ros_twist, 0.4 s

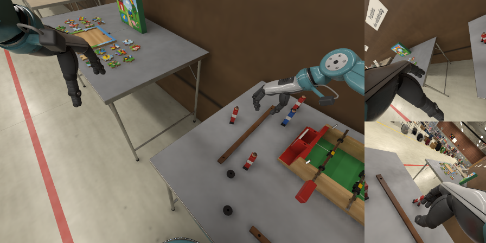R 586 -255 134, 0 0 -100, 42 91 0, 34, tips 15 22 124, 21 71 126, 4 71 126. L 448 245 319, -2 0 -100, -100 0 2, 96, tips 15 12 123, 21 -106 124, 4 -106 125. Base. Camera 161 6 556, 63 5 -77, 8 -100 0

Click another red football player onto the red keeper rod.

right_twist: {linear: {x: 0.000, y: 0.000, z: 0.000}, angular: {x: 0.00, y: 0.00, z: 0.00}}
right_gripper: {position: 0.035}
right_thumb: {thumb_x: 0.000, thumb_y: 0.000, thumb_z: 0.000}
right_index: {index_x: 0.000, index_y: 0.000, index_z: 0.000}
right_middle: {middle_x: 0.000, middle_y: 0.000, middle_z: 0.000}
left_twist: {linear: {x: 0.000, y: 0.000, z: 0.000}, angular: {x: 0.00, y: 0.00, z: 0.00}}
left_gripper: {position: 0.096}
left_thumb: {thumb_x: 0.000, thumb_y: 0.000, thumb_z: 0.000}
left_index: {index_x: 0.000, index_y: 0.000, index_z: 0.000}
left_middle: {middle_x: 0.000, middle_y: 0.000, middle_z: 0.000}
cmd_vel: {linear: {x: 0.037, y: -0.022}, angular: {z: 0.333}}
